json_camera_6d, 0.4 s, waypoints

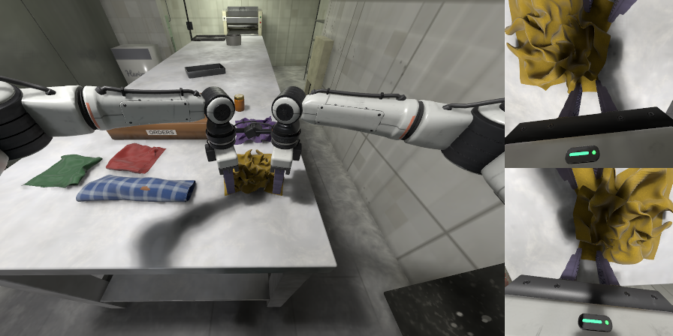R 80 53 532, 1 71 71, 20 -69 69, 35. L -73 52 533, 0 70 71, 28 68 -68, 34. Base. Head 0 45. Camera 428, 0 -71 -71
{"right": {"position": [0.080, 0.053, 0.532], "rotation": [-0.980, -0.134, 0.150, 0.201, -0.694, 0.691], "gripper": 0.035}, "left": {"position": [-0.073, 0.052, 0.533], "rotation": [0.959, -0.202, 0.198, 0.283, 0.680, -0.676], "gripper": 0.034}, "base": [0.000, 0.000, 0.000], "head": [-0.001, 0.784]}

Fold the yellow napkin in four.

{"right": {"position": [0.080, 0.056, 0.536], "rotation": [-0.980, -0.135, 0.149, 0.201, -0.694, 0.691], "gripper": 0.035}, "left": {"position": [-0.073, 0.055, 0.536], "rotation": [0.959, -0.203, 0.198, 0.283, 0.681, -0.675], "gripper": 0.034}, "base": [0.000, 0.000, 0.000], "head": [-0.003, 0.783]}
